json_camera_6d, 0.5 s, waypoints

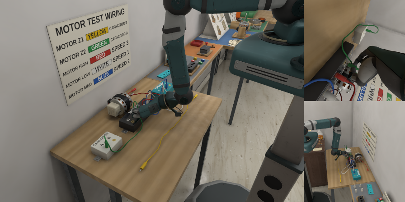R -72 42 975, -60 0 80, -72 44 -54, 0, tips 18 35 106, 18 57 108, 7 45 62. Camera 1492, 0 -83 -56
{"arm": {"position": [-0.072, 0.042, 0.975], "rotation": [0.352, 0.896, 0.269, -0.716, 0.443, -0.539], "gripper": 0.000, "thumb": [0.018, 0.035, 0.106], "index": [0.018, 0.057, 0.108], "middle": [0.007, 0.045, 0.062]}}

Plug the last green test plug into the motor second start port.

{"arm": {"position": [-0.071, 0.045, 0.977], "rotation": [0.352, 0.896, 0.269, -0.718, 0.443, -0.537], "gripper": 0.000, "thumb": [0.019, 0.041, 0.103], "index": [0.020, 0.050, 0.104], "middle": [0.007, 0.045, 0.063]}}
